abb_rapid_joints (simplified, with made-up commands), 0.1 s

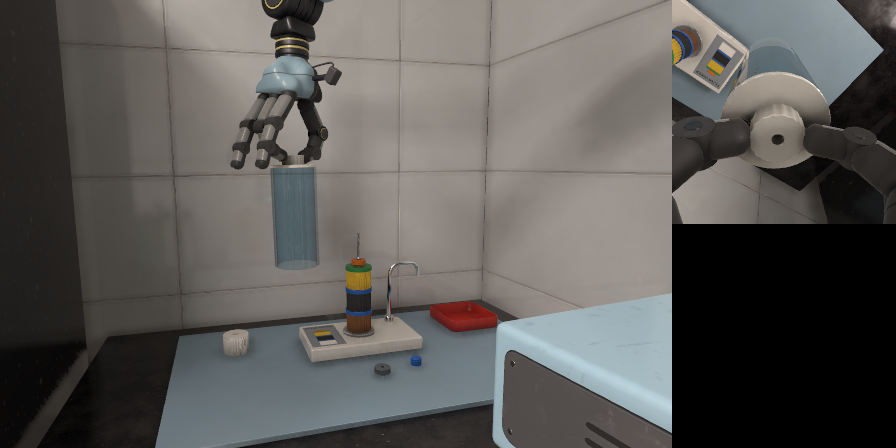R joints 8 32 34 85 -15 69 -92, 741 204 424, -3 5 -100, -51 86 6, 34, tips 0 -34 159, 30 95 177, 0 23 160, -30 95 177. Torso joints 605. Camera -33 414 415, 93 -35 -13, -36 -93 -1
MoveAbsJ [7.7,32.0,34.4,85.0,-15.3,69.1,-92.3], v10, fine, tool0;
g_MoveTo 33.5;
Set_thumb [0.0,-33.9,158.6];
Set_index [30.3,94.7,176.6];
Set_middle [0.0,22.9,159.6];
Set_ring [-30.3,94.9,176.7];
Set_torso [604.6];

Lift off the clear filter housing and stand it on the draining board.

MoveAbsJ [4.8,32.4,34.5,89.5,-15.6,64.1,-88.2], v400, fine, tool0;
g_MoveTo 19.0;
Set_thumb [0.0,-26.8,156.5];
Set_index [30.3,94.6,176.7];
Set_middle [0.0,9.0,153.6];
Set_ring [-30.3,94.8,176.7];
